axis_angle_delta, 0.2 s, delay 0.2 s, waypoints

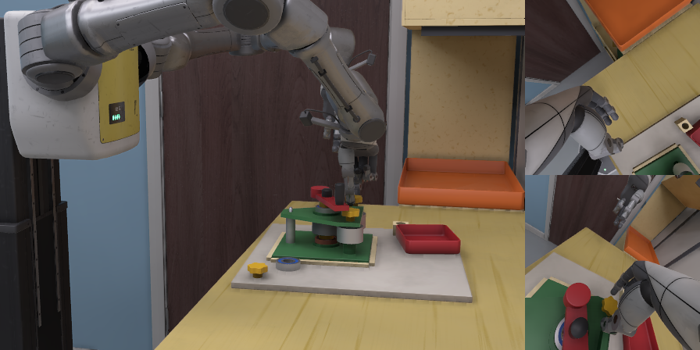R 594 41 113, -1 0 -100, 18 98 0, 29, tips 13 19 134, 17 82 135, 6 47 80, -11 44 71. L 544 290 189, 0 -71 -70, 0 -70 71, 34, tips 15 -26 134, 26 -76 136, 7 -75 135, -11 -43 72. Base. Camera 675 -1395 411, -18 97 -18, 98 18 0

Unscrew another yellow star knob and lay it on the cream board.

right position: 0.0 0.5 0.3; rotation: 0.01 -0.02 -1.00 51.8; gripper: 2.9; thumb: 0.0 0.0 0.0; index: 0.0 0.0 0.0; middle: 0.0 0.0 -0.1; ring: 0.0 0.0 0.0
left position: 0.0 0.2 0.0; gripper: 3.4; thumb: 0.0 0.0 0.0; index: 0.0 0.0 0.0; middle: 0.0 0.0 0.0; ring: -0.1 0.0 0.0
base: 0.0 0.0 0.0
